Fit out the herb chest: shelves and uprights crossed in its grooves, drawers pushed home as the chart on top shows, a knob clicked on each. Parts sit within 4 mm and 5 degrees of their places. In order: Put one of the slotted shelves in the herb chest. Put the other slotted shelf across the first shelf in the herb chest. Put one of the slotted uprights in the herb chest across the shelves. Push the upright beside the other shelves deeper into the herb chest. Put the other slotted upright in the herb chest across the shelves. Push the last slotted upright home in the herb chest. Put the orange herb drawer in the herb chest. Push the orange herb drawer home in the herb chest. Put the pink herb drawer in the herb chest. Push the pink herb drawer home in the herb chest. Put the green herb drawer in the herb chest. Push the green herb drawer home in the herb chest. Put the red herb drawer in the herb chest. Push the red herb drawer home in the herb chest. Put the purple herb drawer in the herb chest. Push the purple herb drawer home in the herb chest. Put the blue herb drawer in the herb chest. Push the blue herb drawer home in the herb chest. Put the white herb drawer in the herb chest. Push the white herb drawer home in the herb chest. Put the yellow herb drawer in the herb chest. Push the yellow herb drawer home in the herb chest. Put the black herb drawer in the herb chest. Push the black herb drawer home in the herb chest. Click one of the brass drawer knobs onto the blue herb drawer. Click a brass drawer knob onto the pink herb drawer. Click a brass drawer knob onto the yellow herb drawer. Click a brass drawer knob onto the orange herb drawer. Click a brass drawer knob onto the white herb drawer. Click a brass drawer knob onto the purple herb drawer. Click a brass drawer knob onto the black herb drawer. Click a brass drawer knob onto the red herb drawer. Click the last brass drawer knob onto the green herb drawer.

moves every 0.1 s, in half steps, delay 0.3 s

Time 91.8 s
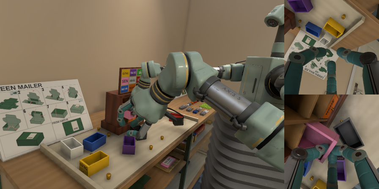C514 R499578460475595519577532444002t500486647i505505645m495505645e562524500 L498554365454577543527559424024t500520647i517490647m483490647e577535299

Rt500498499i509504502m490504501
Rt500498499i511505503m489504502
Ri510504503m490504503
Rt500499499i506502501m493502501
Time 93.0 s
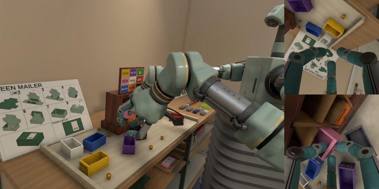C514 R496575462460586531570550449022t500481646i517510647m483510646e562524500 L498554365454577543527559424024t500520647i517490647m483490647e577535300

R520540486531500543500
R509554496527500540500
R494548507520500530500
R480528518513500518500
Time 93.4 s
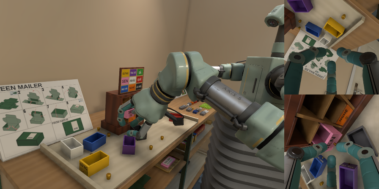C514 R501574458445572542558569457021t500482646i516510647m483510646e562523498 L498554365454577543527559424024t500520647i517490647m483490647e577535299

R467510528
R459500536
R463498534
R470496527
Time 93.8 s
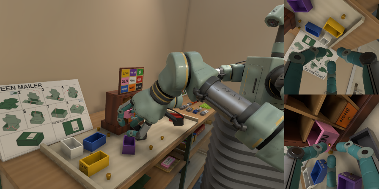C514 R499581459432554550543584468021t500482646i516510647m483510646e562530493 L498554365454577543527559424024t500520647i517490647m483490647e577535300

R483496516
hold
hold
R503496501t500499501
